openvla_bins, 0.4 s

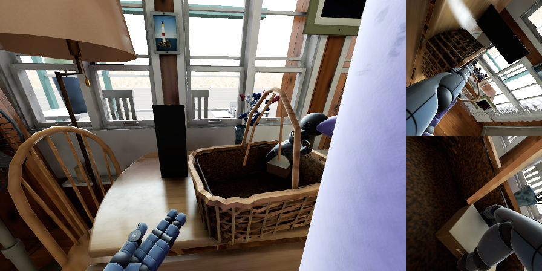R 322 119 548, 30 88 36, -66 -9 75, 64, tips 17 7 107, 26 87 107, 7 87 107. L -82 107 167, 21 -97 16, -44 -24 -87, 26, tips 51 -88 63, 26 -130 85, 7 -130 85. Head -50 20. Camera 410, 0 -94 -34

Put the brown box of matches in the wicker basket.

128 169 143 128 128 128 151 128 128 128 128 128 128 128 128 128 128 128 128 128 128 128 78 128 128 128 128 128 128 128 128 128 128 128
